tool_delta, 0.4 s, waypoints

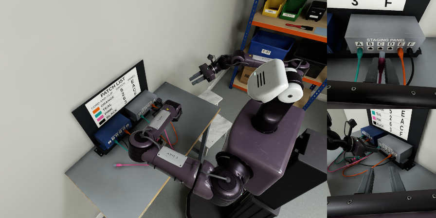R 131 731 828, -88 39 -28, -30 0 95, 30. L -112 860 712, -60 56 57, 69 0 72, 13. Base. Camera 965, -4 76 64, 100 6 0

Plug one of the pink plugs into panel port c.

R500500499500500500500 L481500526499501500488 B500500500
